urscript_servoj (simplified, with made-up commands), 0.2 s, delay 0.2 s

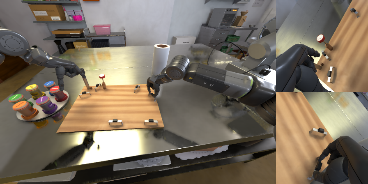R joints 105 36 -88 95 -103 62 -149, 590 -81 52, -1 0 -100, 85 53 -1, 17, tips 15 24 125, 16 70 125, 6 43 74, -10 40 66, -21 39 59. L joints 117 62 -86 92 98 -72 1, 562 311 147, -1 1 -100, -87 49 1, 72, tips 15 12 123, 15 -106 124, 6 -43 74, -10 -40 66, -21 -39 60. Torso joints 175. Base. Head 0 30. Camera 173 1 415, 76 0 -65, 0 -100 0
right: servoj([1.8402, 0.6242, -1.5375, 1.6509, -1.7977, 1.0849, -2.6023])
right: rq_move(209)
right: set_thumb([0.015, 0.024, 0.125])
right: set_index([0.016, 0.070, 0.125])
right: set_middle([0.006, 0.043, 0.074])
right: set_ring([-0.010, 0.040, 0.066])
right: set_little([-0.021, 0.039, 0.059])
left: servoj([2.0387, 1.0894, -1.5004, 1.6020, 1.7043, -1.2554, 0.0233])
left: rq_move(64)
left: set_thumb([0.015, 0.012, 0.123])
left: set_index([0.015, -0.106, 0.124])
left: set_middle([0.006, -0.043, 0.074])
left: set_ring([-0.010, -0.040, 0.066])
left: set_little([-0.021, -0.039, 0.060])
set_torso([0.175])
set_base([0.000, 0.000, 0.0000])
set_head([-0.0003, 0.5294])

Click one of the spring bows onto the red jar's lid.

right: servoj([1.8334, 0.6265, -1.5405, 1.6545, -1.8058, 1.0780, -2.5993])
right: rq_move(210)
right: set_thumb([0.015, 0.025, 0.125])
right: set_index([0.015, 0.070, 0.125])
right: set_middle([0.006, 0.044, 0.074])
left: rq_move(65)
left: set_index([0.015, -0.105, 0.123])
left: set_middle([0.006, -0.043, 0.075])
left: set_ring([-0.010, -0.040, 0.065])
left: set_little([-0.021, -0.039, 0.059])
set_base([0.000, 0.000, -0.0003])
set_head([0.0011, 0.5276])
